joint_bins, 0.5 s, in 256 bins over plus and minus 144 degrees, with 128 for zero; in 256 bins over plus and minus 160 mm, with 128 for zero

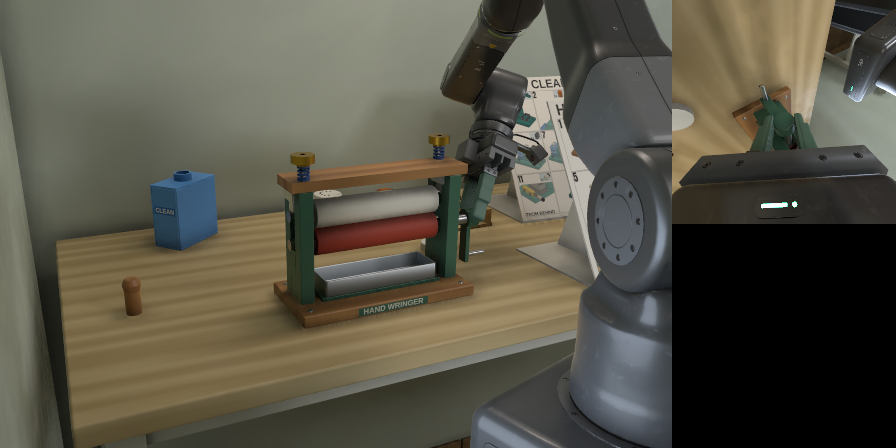R joints 32 55 69 21 92 -104, 463 -225 921, -28 60 -75, -84 23 50, 29. Torso joints 482. Base. Camera -160 549 1230, 74 -60 -32, -63 -78 0

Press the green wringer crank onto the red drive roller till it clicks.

128 128 128 128 128 128 1 128 128 128 128
